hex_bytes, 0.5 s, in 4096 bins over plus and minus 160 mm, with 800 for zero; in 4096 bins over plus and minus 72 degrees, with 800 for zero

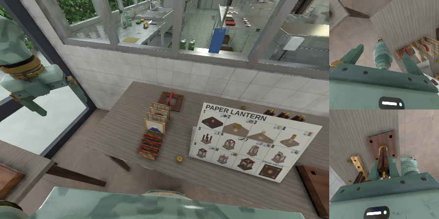R 755 309 -2, 0 100 0, -25 0 -97, 24. L -338 273 249, 0 100 0, 87 0 50, 110. Base. Camera 1410, 0 77 64, 100 0 0

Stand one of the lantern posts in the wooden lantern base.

93CA3CBE1800800800FF7800800800800800800000800800800
